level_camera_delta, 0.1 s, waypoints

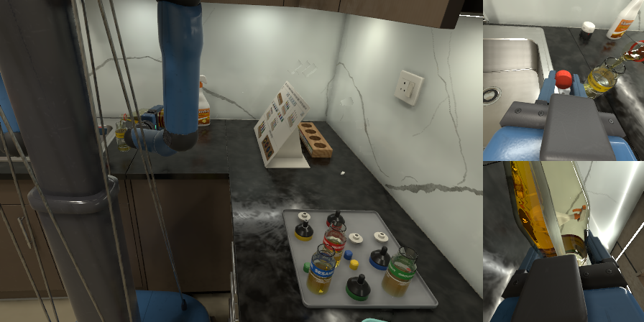R -324 461 1200, 19 0 98, -2 -100 0, 78. L -584 526 1175, 25 38 89, 96 0 -27, 31. Base. Camera 616, 2 48 88, 100 -5 0

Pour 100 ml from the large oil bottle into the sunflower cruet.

R500499500500500500496 L501499500500500500494 B500500500
